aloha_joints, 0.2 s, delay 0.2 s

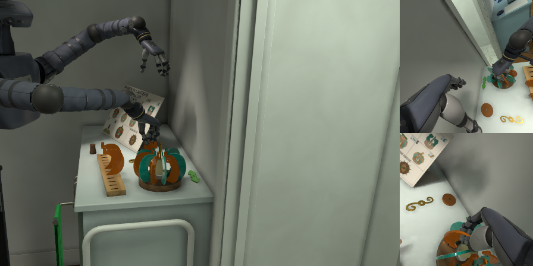R joints 91 21 -98 82 82 -43 15, 614 31 1105, 4 4 -100, 63 78 6, 2, tips 15 38 124, 24 54 126, 6 55 125, -10 43 56, -22 41 51. L joints 137 47 -118 89 115 -62 8, 579 220 1361, 1 0 -100, -87 50 -1, 96, tips 15 12 123, 21 -106 124, 4 -106 125, -13 -107 122, -28 -104 102. Torso joints 831. Base. Camera 961 -1422 1592, -9 95 -28, 99 11 5
[2.385, 0.819, -2.058, 1.554, 2.011, -1.080, 0.132, 1.00, 0.015, 0.012, 0.123, 0.021, -0.106, 0.124, 0.004, -0.106, 0.125, -0.013, -0.107, 0.122, -0.028, -0.104, 0.102, 1.592, 0.369, -1.716, 1.438, 1.432, -0.752, 0.259, 0.02, 0.015, 0.038, 0.124, 0.024, 0.054, 0.126, 0.006, 0.055, 0.125, -0.010, 0.043, 0.056, -0.022, 0.041, 0.051, 0.831, 0.000, 0.000, 0.000]

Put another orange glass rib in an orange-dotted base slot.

[2.385, 0.819, -2.058, 1.554, 2.011, -1.081, 0.132, 1.00, 0.015, 0.012, 0.123, 0.021, -0.106, 0.124, 0.004, -0.106, 0.125, -0.013, -0.107, 0.122, -0.028, -0.104, 0.102, 1.577, 0.367, -1.721, 1.433, 1.417, -0.740, 0.261, 0.00, 0.017, 0.050, 0.121, 0.023, 0.048, 0.124, 0.006, 0.049, 0.123, -0.010, 0.042, 0.056, -0.021, 0.041, 0.051, 0.831, 0.000, 0.000, 0.000]
